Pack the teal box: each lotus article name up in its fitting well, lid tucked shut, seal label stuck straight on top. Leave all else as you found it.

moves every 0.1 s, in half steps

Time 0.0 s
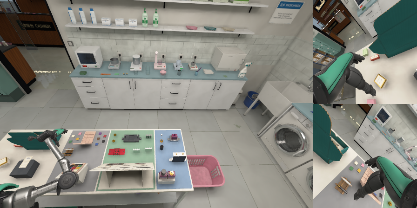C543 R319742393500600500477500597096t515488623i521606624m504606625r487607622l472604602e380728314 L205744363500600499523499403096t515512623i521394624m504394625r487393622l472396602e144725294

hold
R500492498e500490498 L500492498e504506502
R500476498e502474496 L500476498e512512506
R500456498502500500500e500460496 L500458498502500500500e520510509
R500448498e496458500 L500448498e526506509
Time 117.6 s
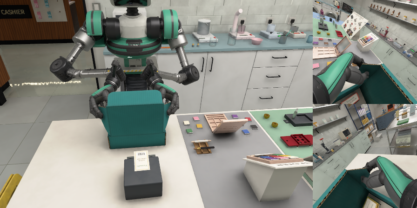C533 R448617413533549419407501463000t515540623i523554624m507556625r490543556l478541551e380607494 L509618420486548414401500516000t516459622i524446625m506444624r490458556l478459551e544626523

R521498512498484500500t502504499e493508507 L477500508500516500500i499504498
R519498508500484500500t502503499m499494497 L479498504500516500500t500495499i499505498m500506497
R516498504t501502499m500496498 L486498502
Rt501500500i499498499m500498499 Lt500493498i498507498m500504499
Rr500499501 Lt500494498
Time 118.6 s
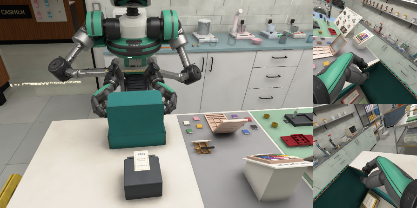C533 R451617414543548424413500451002t516538624i523556625m506554625r490543557l478541552e377608496 L506618421474548416404499529002t516461623i523443626m506446624r490457556l478458551e547627525

R483500492500464500500t500498500i500502500m500502500 L519500496500536500500i499499500m501498500e563482531
R475502491500458498500t500497500i500502500m500503500 L527500497500542500500t500502500i500498500m500498500e578472539
R473502491502456498500t500497500i500503500m500503500 L530500497500546500500t500503500i500498500m500497500e582464541
R468500496502460500500t499491501i500509500m500510500r500498503l501499503 L534500504500540500500t500509501i500490500m500490501r500502503l501502502e576464543
R461498508500468500500t499485501i500514500m500518500r500499503 L538498516500530502500t499515501i500486500m500483501r500503504l501503503e568464544
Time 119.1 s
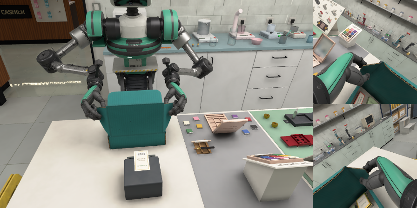C533 R445617413566548443434501425017t516531624i523564625m506564625r490542558l478541553e361600505 L512619421448548430419499559016t516468624i523436626m507437624r490458558l479460552e565620534

R456498519500480500500t499486500i500514500r500498507l501498506 L539498528500518502500t499515501i500486500m500485501r500502506l500502505e557468547
R454498529t500491500m500508500l501500503 L538496536
R459474526503500508500t500496500r500500503l500500503 L537492530505508494500t500505500r500500502l501500503
R466434514509504525500t500498500r500500502l500500502 L537486514516512486500r500500502l501500502
R489398491516500538500r500500502 L529480491525520479500r500500502
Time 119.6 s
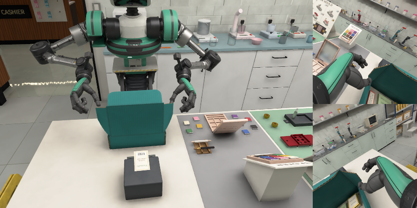C533 R435609419563557447437497422041t515519624i523575625m506575625r490541564l478539558e351591512 L521617428444555439426499567041t515481624i523425626m507425625r490460563l479461558e577612542

R520386466521492543500m500500501e543456424 L513482473529526475500t500501500r500500502l500500502
R545392441522480537500l501500501 L506482464527534477500r500500502
R553402421523470529500 L512480467520542482500r500500502
R555424407522460519500 L515478470515546488500
R553448399521450510500 L512478467511548491500
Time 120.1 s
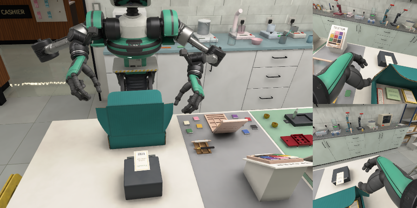C533 R446587402556579474459499409041t515519624i523575625m506575626r490541566l479539559e366581492 L523613421439573470451495587041t515481624i523425626m507425625r490460566l479461559e579601532

R549494403518444504500 L502482462507550493500
R538540412512440497500 L496490461501550492500
R515574439507440495500 L492496465499550492500
R485588476503440494500 L491500471497550494500
R458588519497440494500 L487502472496550496500
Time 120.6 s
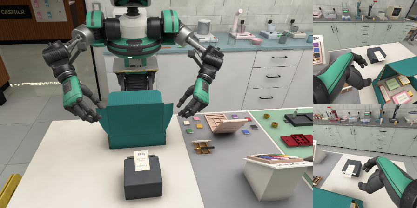C533 R450598389560579512510508401041t515519624i523575625m506575626r490541566l479539559e384581482 L522611413436577498493496600041t515481624i523425626m507425625r490460566l479461559e572597519

R440584554492442495500 L481504474494550495500
R449568563491450495500 L470504477494542495500
R478550550494466497500 L466504484496528498500
R503530530496480498500 L471506491498514498500
hold
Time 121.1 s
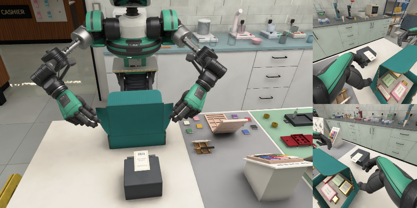C533 R444611401556578526540501409041t515519624i523575625m506575626r490541566l479539559e378591487 L516613409440579513519498598041t515481624i523425626m507425625r490460566l479461559e562595508

R502504504
hold
hold
hold
hold
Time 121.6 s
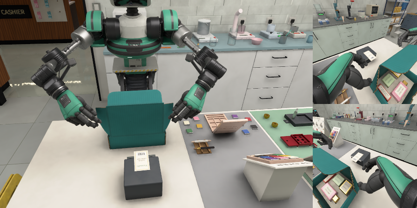C533 R444612401556578526540501409041t515519624i523575625m506575626r490541566l479539559e378592488 L516613409440579513519499598041t515481624i523425626m507425625r490460566l479461559e562595508

R509496509 L490500517498498500500
R516492518498498500500 L478500534496496500500
R521492527e483500510 L472498539
R521496528 L472498531
R523498527 L472498519
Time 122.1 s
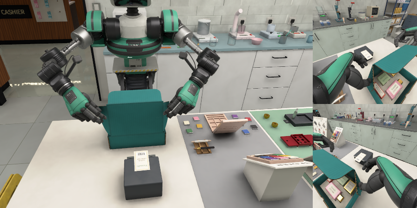C533 R448611406556579525541500409041t514519624i523575625m506575626r490541566l479539559e375592489 L510613416440579510517500598041t514481624i523425626m507425625r490460566l479461559e566598513

R524500521498500500500 L472500513
R524500519 L473500511498500502500t502501500
R520500518494500499500t502500501 L475500511494500501500t503501501
R514502522488500499500t503500501 L484502516488500499500
R505506527478500496500 L489504525478500498500t504500501e526512535
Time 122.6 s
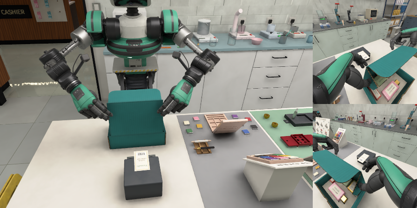C533 R452611410556580521541494409043t513517625i523575625m506575626r490541566l479539559e372594492 L505613419440580506518506598043t513482625i523425626m507425625r490460566l479461559e567600515

R500514538464500494500t504501500 L492512537464500496500t505499500
R497522548453500493500t504502500 L493522547454500495500
R496528554447500492500 L492530551448500494500
R496532552447498492500 L492534551444500494500
R495536548445498492500t503500500 L493536547444500494500i501501500
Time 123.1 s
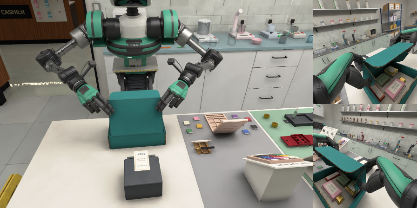C533 R451617420560579487540456420041t515519625i523575625m506575626r490541566l479539559e358600507 L504619429444578472519544588041t516481624i523424626m507425625r490460566l479461559e576607533

R497538544445498490500 L493540544446500494500
R498538540449500490500e470506553 L494540538449500492500
R498536534455500493500e474488531 L494538534453500493500t501501500i500502499
R499534526458500493500e481472510 L495536526458500495500
R500532522462498494500t501500500 L496536520464500496500i500503499
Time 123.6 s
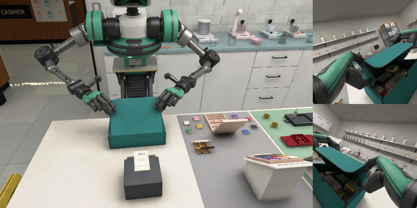C533 R450625427565563458537425444041t516519625i523575625m506575626r490541566l479539559e351599518 L503627436448563443521574563042t516482624i524425625m507425625r490460566l479461559e577613549

R496528514470500495500 L498530514470500497500t501500500
R499522512478500498500 L499526512476500497500
R501512506488500499500 L499516506486500498500t501500500i499502500
R502504502t500500499 Lt500500499
Lt500499500
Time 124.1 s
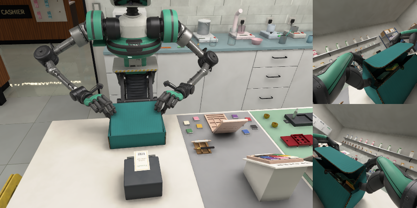C533 R450628429566556450536418455042t515518624i523575625m506575626r490541566l479539559e351599518 L502630438448556435523582552042t516482624i523425625m507425625r490460566l479461559e576616553

Lt500500501i500502500
Rt501500500 Lt500497500i500501500m499501500
R498496498t501497501i500503500m500503500 Lt500493499i500503500m499503499r500500498l500499498
R482478496t502490501i500509500m500509500 Lt500492499i500504500r500500497l501500497
R467456490502500502500t502483500i500514500m500514500 Lt501494500m500503500r500500497l501500497
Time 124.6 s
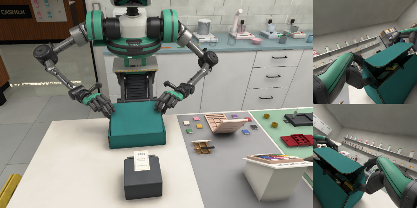C533 R448626428566556450536418455054t516512625i523581625m506581626r490541566l479539559e350598518 L502631438448556435523582552037t514477624i524424625m506427624r490460564l479461557e576616553

R479440472514500516500t501480499i500516500m500516499 Lt501498500i500504500m500501501r500500497l501500498
R505438456529500531500t499485500i500515500m500515500 Lt501500500i500503500r500500497l500499498
R528448451540502541500t499493500e535526456 Lt501501500m500499500r500499498
R537464456544506543500e555538438 Li500502500r500499500l500499500
R545474477544516539500e566528427 Lt501501500r500500501l500500502
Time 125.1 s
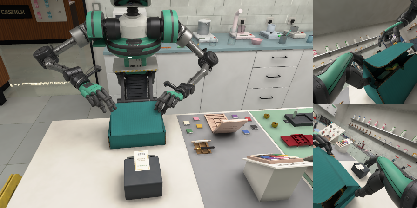C533 R451615420545584469554447435089t515495624i523599626m506599626r490541566l479539559e354597510 L503631438449556435523582552038t514478624i524424626m506427625r490459561l479460555e576616553

R551472498542526537500e569500421 Lr500500502
R542478521540534537500 Lt501501500l500501502
R532480536538536536500 Lt501501500r500500502
R535492548536540534500 Li499501499
R550508556533542532500
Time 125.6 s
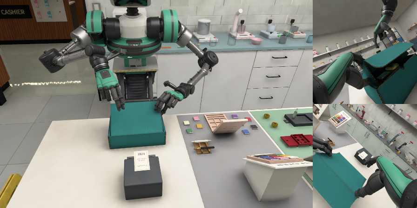C533 R461612428514599493539488409089t515495624i523599625m506599626r490541566l479539559e371595493 L502631438449556435523582552039t514479624i524424625m506427625r490459564l478461557e576616552

R574528561527546527500 Ll500500501
R586544558522546523500 Lr500500501
R570552544514534516500
R538548524509518509500
R511530509504508504500
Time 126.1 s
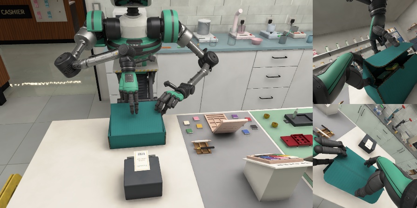C533 R475622438499600506513506401089t515495624i523599625m506599626r490541566l479539559e393597484 L503631438449556435523582552039t514479624i523424625m506427625r490459565l478461558e576616552

hold
R500502500
hold
hold
R501508506494496499500t500506500i500495500m500496499e490500503
